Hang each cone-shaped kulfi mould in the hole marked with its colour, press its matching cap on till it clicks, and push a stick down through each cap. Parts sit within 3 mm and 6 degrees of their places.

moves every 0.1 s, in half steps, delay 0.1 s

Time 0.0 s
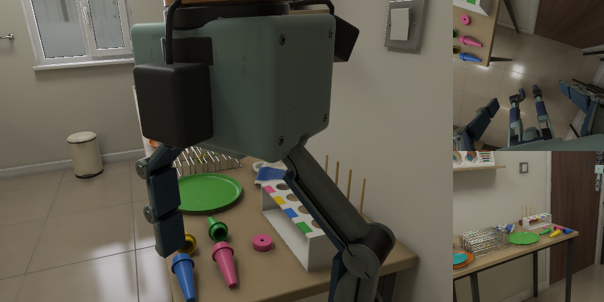C522 R498544294500600499574500433138e428445250

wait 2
B501502499
B502505497
B504508496
B505510495
B505512494
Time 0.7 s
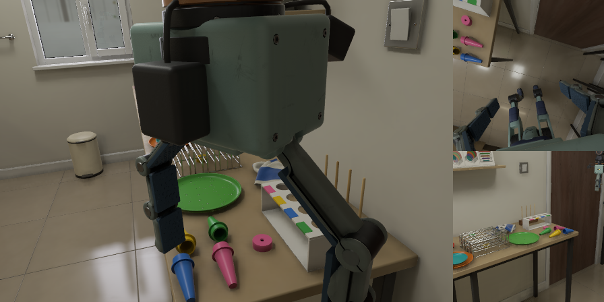C522 R497544296500600500573500432138e427445253

B506514492
B508516491
B509518490
B510521489
B510523488
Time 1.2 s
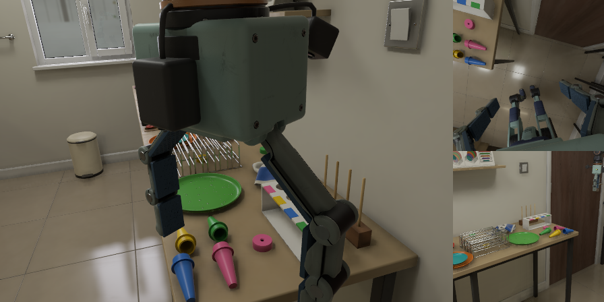C522 R496544302500600500571500429138e423445262

B512525487
B513526486
B514528485
B514530484
B515532483
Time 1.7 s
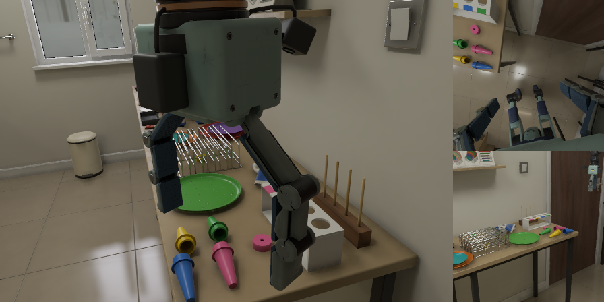C522 R493544312500600500567500425138e419445276

B515532483
B516533482
B517535481
B517536481
B518537480
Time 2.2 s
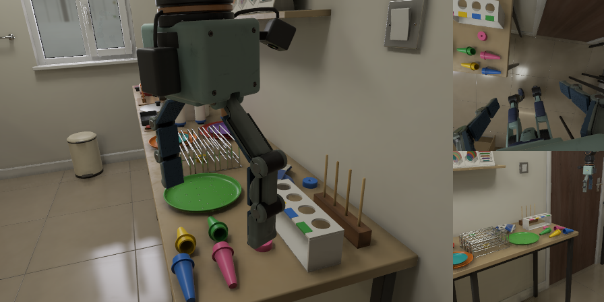C522 R491544325500600500561500421138e415445294

B518538480
B518538480
B519539479
B519539479
B519540478
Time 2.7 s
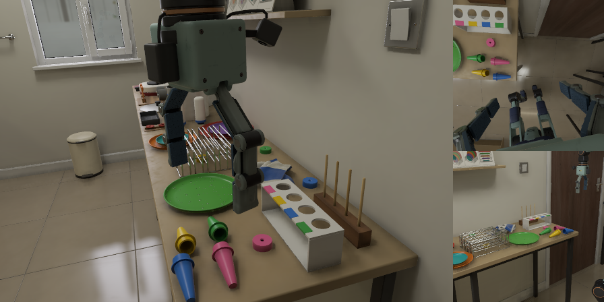C522 R490544339500600500555500416138e411445315

B519539479
B519539479
B519539479
B519538479
B519539479
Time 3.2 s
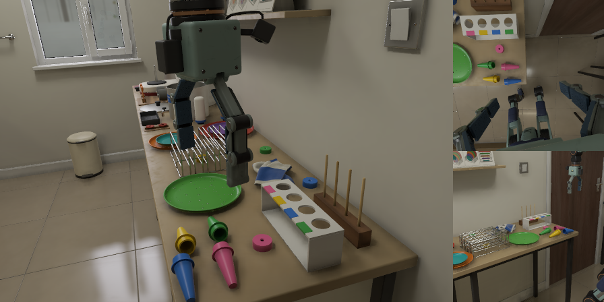C522 R490544354500600500548500412138e409445337

B518538480
B517537481
B517535481
B517535481
B517534482
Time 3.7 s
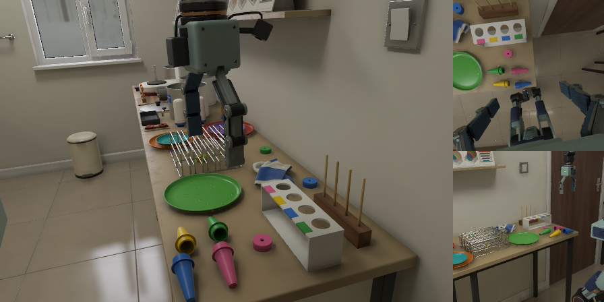C522 R491544368500600500541500409138e409445357

B516533483
B515531483
B514530484
B513528485
B512526486
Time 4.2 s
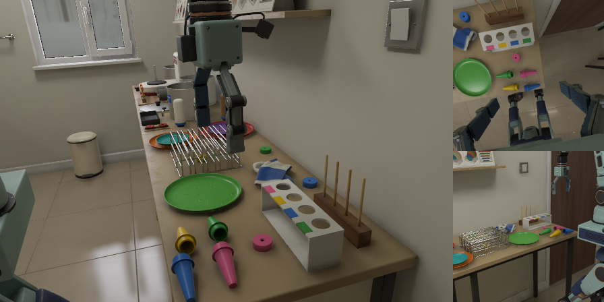C522 R492544380500600500535500406138e410445373

B512524487
B511523488
B509520489
B508518490
B508516491
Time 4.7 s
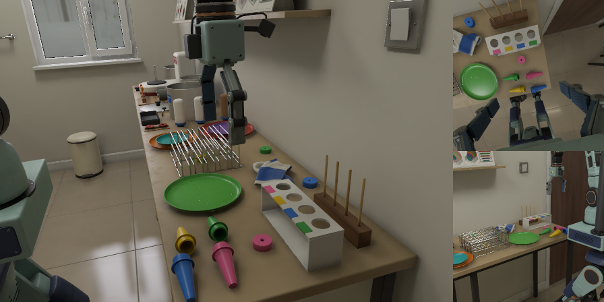C522 R494544388500600500531500405138e411445385

B507514493
B505512494
B504509495
B503507496
B502504498
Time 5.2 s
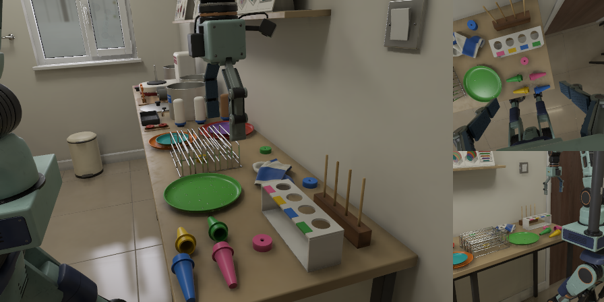C522 R495544392500600500529500404138e412445391

hold
hold
R496508498503492501460
R492518498505484501460
R488528495507478500460
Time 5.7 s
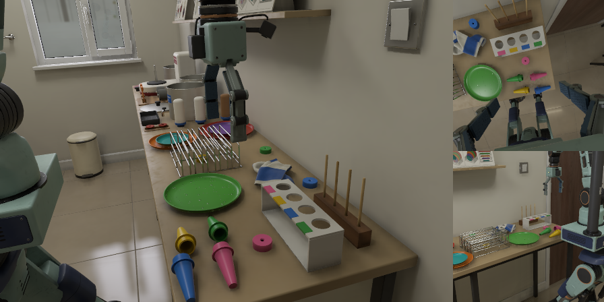C522 R494546392499600502535502406129e413445391

R487534494510472501460
R484540493512466500460
R484542493512464500460
R484540493512464500469
R484542493513464499500
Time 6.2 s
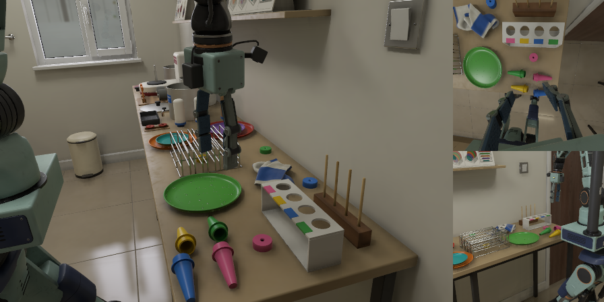C522 R490557390496599511562511422058e415446389

R484542493512466497500
R483542494512464497500
R483540494514464496500
R484540493513466495500
R482542492513466495500
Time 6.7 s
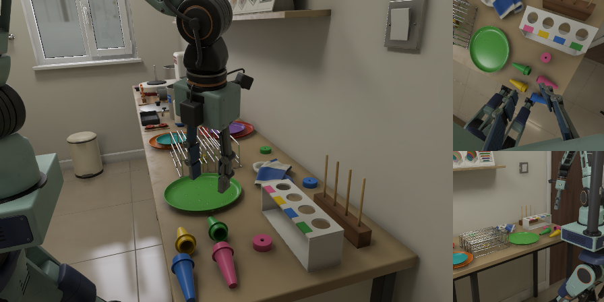C522 R485568389494597523585517450057e420448384

R483542494513466495500
R484540493515466494500
R484540493514466492500
R484542493514466492500
R483540494516466491500
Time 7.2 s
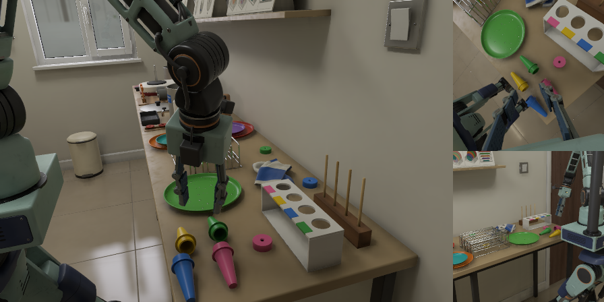C522 R481580387490594533597516482057e428451377

R482540492515466489500
R483540491515468489500
R484540493515468489500
R485540495515470489500
R488534495513474490500
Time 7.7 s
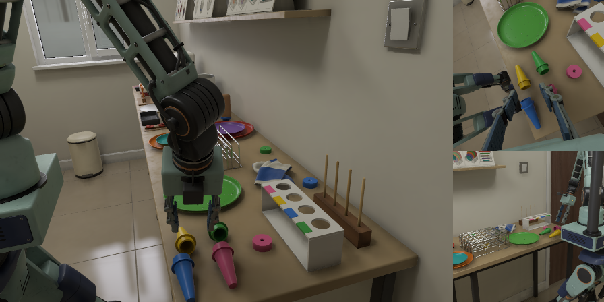C522 R476591385488589543599507515057e434458367

R488526495511480491500
R493518495508486493500
R495510499504492495500
hold
R500502500
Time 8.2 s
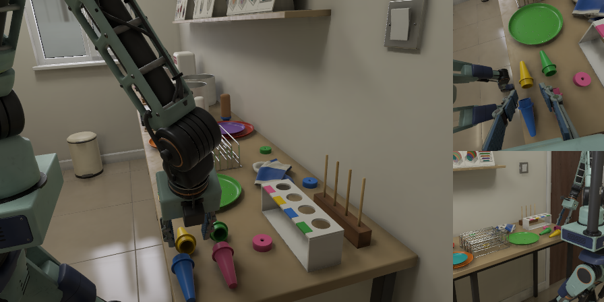C522 R474595385487587548596500527057e436461361

hold
hold
hold
R493514508498498501500
R489530518
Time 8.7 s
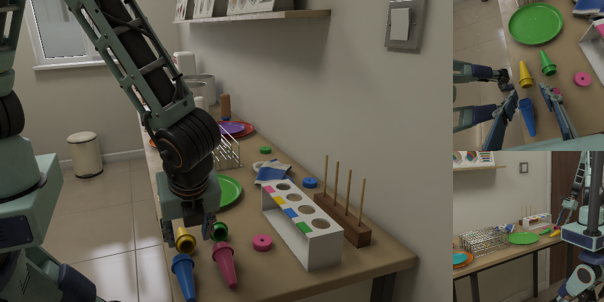C522 R474597385486587547596500527057e437462361

R490536522500498500500
R492534518
R495526515
R497516511
R499508505
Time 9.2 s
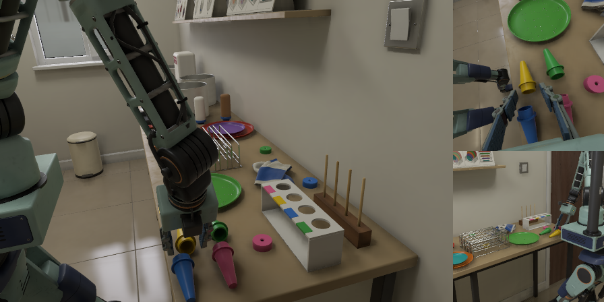C522 R472605390486587547596500528057e442466360

hold
hold
R499500498500500500460
R499500498500500500460
R500500500500500500460
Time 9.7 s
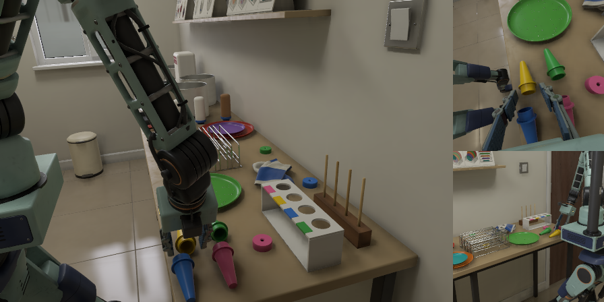C522 R472605390486587547596500528050e442466360

R500500500500500500460
R500500500500500500462
hold
hold
hold
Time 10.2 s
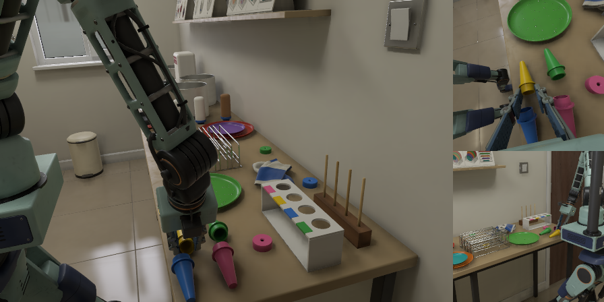C522 R472605390486587547596500528032e442466360

R503488501495500499500
R505474501491500496500
R509462504484500496500
R515454505475500493500
R523448508470498492500
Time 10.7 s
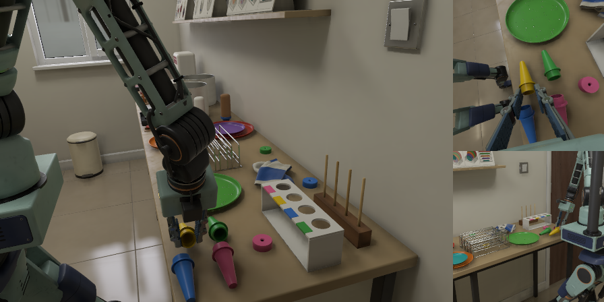C522 R474598390489593536596500528032e436458370

R531446510467500491500
R538448513464500491500
R542450517463500489500
R546452520464500491500
R549456520464500491500
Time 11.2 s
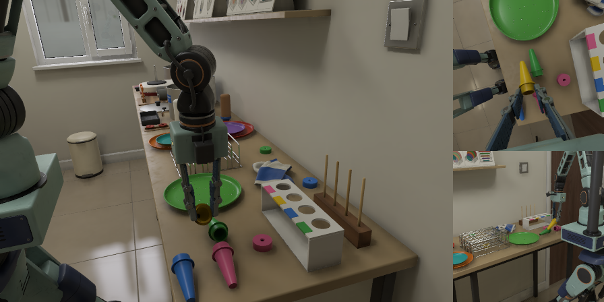C522 R484583394498600503596501528032e425449389

R554458522463500489500
R554460526463500489500
R557462527463500489500
R557466527465500488500
R561468529465500488500
